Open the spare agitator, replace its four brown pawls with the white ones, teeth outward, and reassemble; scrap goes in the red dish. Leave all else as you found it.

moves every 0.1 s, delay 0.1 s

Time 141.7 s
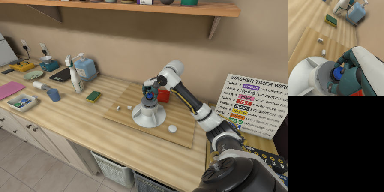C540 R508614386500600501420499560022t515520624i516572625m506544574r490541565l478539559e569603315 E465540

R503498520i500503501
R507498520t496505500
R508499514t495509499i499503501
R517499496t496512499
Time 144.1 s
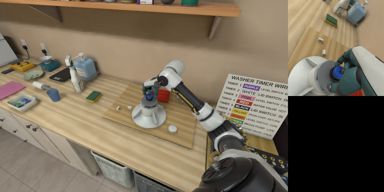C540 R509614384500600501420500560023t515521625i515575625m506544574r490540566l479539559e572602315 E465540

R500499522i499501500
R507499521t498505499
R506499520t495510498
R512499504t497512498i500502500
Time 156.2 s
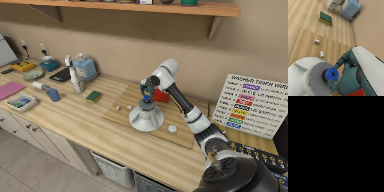C540 R505612383500600499428501570015t516526624i515569625m507544569r490540562l479539556e564607314 E465540

R499498498
R499501498t501517495m500500497r500501497l500500498
R499503498
Rm500500497l500501498
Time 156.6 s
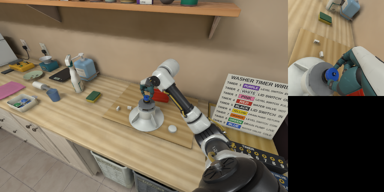C540 R505613383500600500428500570015t515526624i515568625m507544565r490541558l479540553e564607314 E465540

hold
Rm500501498r499501499l500501499
hold
R500501499500501500500t501513497i502488497r500501499
R500501499500504500500t500504499i500496499m500500501r501500500
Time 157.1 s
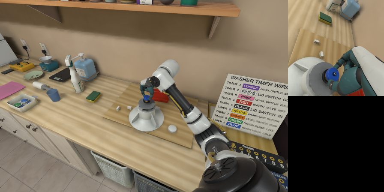C540 R505613383500600500428500570016t515526624i515568625m507545563r490542557l478541551e564607314 E465540

R499500499500507500500t500499500i500501500m500499501
R499500499499506499500t500497500i500503500r500499501
Rt500496500i500504500
hold
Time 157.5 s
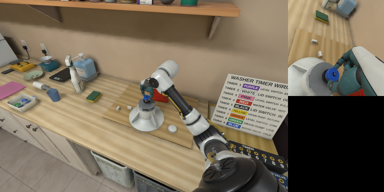C540 R505613383500600499434501575019t515524624i515571625m507544563r491541557l478541551e562609314 E465540

Ri500501500m500500503r500500502l500499502
Rm500500506r500499504l501497503
R505498498501500500500m500500506l500499505
R514499499m500500506r500500506l500500503
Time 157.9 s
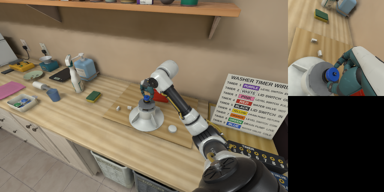C540 R505613383500600499434501575022t514521624i515573625m507544567r491540559l478540553e562609314 E465540

R512499496501500501500m500500505r499501504l500500502
R497498490r500500503l500500502
R487498482
R487499475i501494499r500500501l501500502
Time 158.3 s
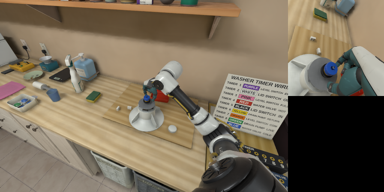C540 R507613381499600501434499575026t514521624i514579626m507544574r490540565l478539557e568607312 E465540

R488499485i501490499
R485498510i501489499
R487498525i500494500
R500499523i500501500
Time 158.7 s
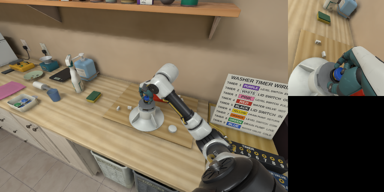C540 R501613381499600500434499575021t515521624i516570625m507544574r490540566l479539559e557612314 E465540

R510499519l500500501
R511498520
R510498510t498508499i500502500
R515499489t501508499
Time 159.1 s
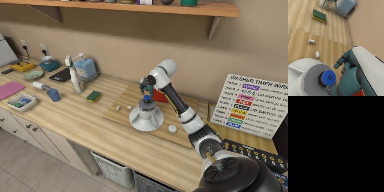C540 R505613389500600500434500575028t514515625i515572625m507544574r490540566l479539559e558609316 E465540

R511499474
R497497473t501500500
R487497477
R487499476i500494500
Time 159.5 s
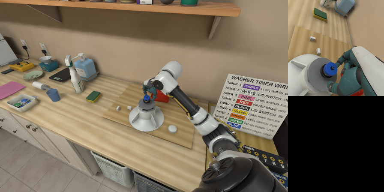C540 R508613382500600501434499575024t515522624i514579625m507544574r490540566l479539560e570606312 E465540

R489499487i501490500
R485499512i500491500
R487499526
R499499523i500501500
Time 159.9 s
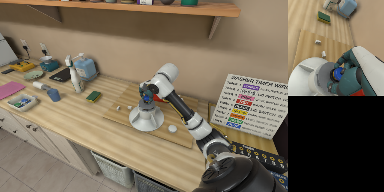C540 R503613380499600501434499575022t515521624i515572626m507544574r490540566l479539560e562611312 E465540

R510498519
R511498520t497503500
R511499510t497508500
R516499489t500508500
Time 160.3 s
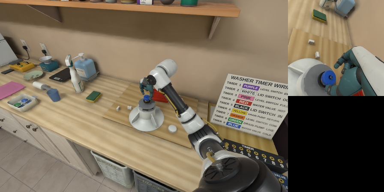C540 R505613389500600500434500575027t514516625i515573626m507544574r490540566l479539560e559608316 E465540

R511498474t501506500
R496497473t501500500
R486498477
R487499476
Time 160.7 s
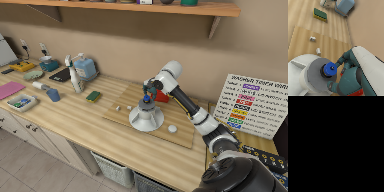C540 R507613381499600501434499575025t515522625i514580626m507544574r490540566l479539560e568607312 E465540

R489499488t500499500i501491499
R486499512i500492499
R488499526
R499499524i499500500
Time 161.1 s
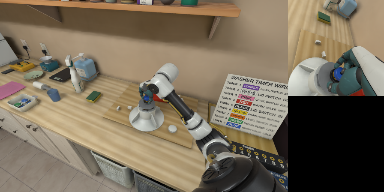C540 R503613379499600501434499575022t515521625i515572625m507544574r490540566l479539560e562611312 E465540

R509498519i500502500
R510498520
R505498509t498508499
R500499487t501509499
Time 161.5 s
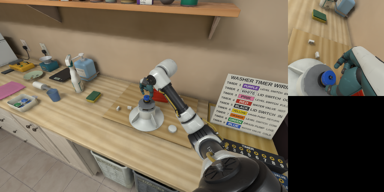C540 R504613389500600500434500575029t514514625i515573625m507544574r490540566l479539560e558609316 E465540

R498499475t502507499
R498498482t503506499
hold
Rt501498500
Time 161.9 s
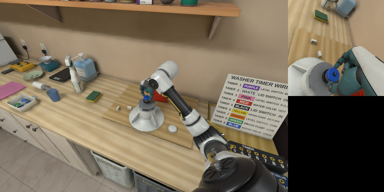C540 R505613383500600501434499575020t515523624i515573625m507544574r490540566l479539560e563609313 E465540

Rt500497501
hold
hold
R499498499
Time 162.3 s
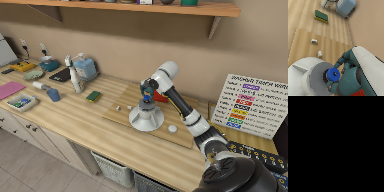C540 R505613383500600500434499575022t515521624i515573625m507544574r490540566l479539560e563609313 E465540

hold
R500498500
hold
hold
hold
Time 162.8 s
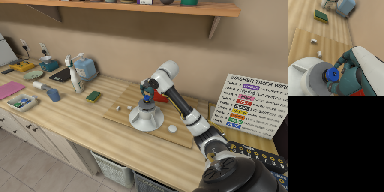C540 R505613383499600500434499575022t515521624i515573625m507544574r490540566l479539560e563609313 E465540

R498499498500499499500t500506500i500496500
R498499498500498499500
R498498498500497500500t500505500i500496500
R499498499500497500500t500503499i500498500
R499499499500497500500t501509497i501492498m500500498r500500498l500500498
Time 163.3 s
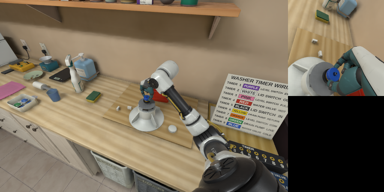C540 R505613383500600500432500573018t515524625i515571625m507544574r490540566l479539560e563609314 E465540

R499498499500498500500t501516496i502486497m500500497r500500497
R499497499500497500500t501517496i502485496m500500497r500500497l501500497
R499495499500497500500t501517496i502485496m500500497r500500497
R499493499i502484496m500500497r500500497l501501498
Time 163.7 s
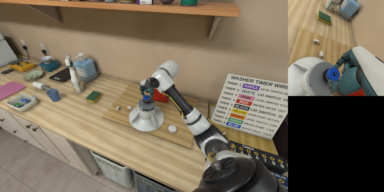C540 R505613383500600500429500570015t515526624i516569625m507544571r490540563l479539557e564608314 E465540

R499492498m500500497r500500497l500500498
Rm500500497r500500497l500500498
R499493498
Rm500500497r500501497l500501498
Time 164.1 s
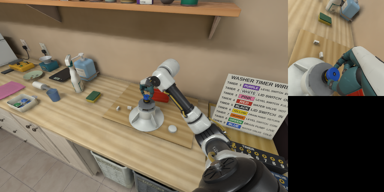C540 R505612383500600500428500569015t515526624i516569625m507544567r490540560l479539554e564607314 E465540

hold
hold
Rm500501498r499501499l500501499
R499497499
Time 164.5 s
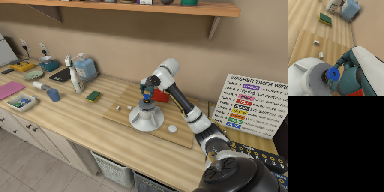C540 R505611383500600500428500569015t515526624i516569625m507544564r490541557l479540552e564607315 E465540

R499490499
R498483498r500502499l500501499
R491481497500501500500
R482486496500502500500
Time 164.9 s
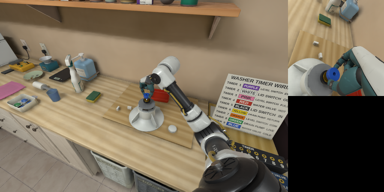C540 R505607383500600500428500570016t515526624i516569625m507545563r490543556l478542551e561606317 E465540

R468501494500504500500
R456517493500506499500
R450532491500508499500
R450541491500509500500
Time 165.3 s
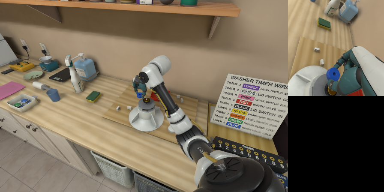C540 R493609381500600500432500573016t515526624i516569625m507545563r490543556l478542551e542613315 E465540

R455548491501509500500
R460551492501509499500
R464553492501508499500
R468552493501508500500
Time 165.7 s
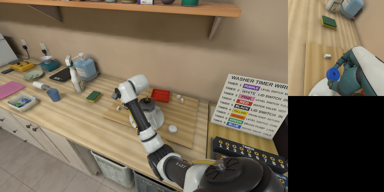C540 R475628378500600500442500581016t515526624i516569625m507545563r490543556l478542551e517623300 E465540

R476545495500506500500
R485535497
R494523498501501500500
R499515498
